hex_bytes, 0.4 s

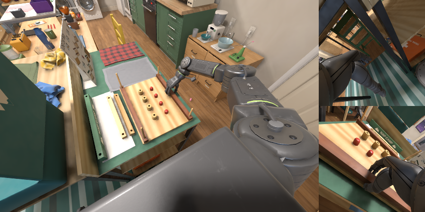R 83 573 496, -2 100 -5, -89 -4 -45, 32, tips 13 17 104, 20 62 106, 5 61 105, -9 34 53, -18 33 48. L -325 715 -142, 0 100 0, 47 0 -88, 81, tips 13 10 103, 18 -89 104, 3 -90 105, -11 -90 102, -24 -88 86. Base. Camera 1431, 0 83 56, 100 0 0

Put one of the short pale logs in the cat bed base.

80880773D8008008009838008008008008008008008008008018008128037FF80D800800800800800800000800800800800800800800800800800800800800800800800800800
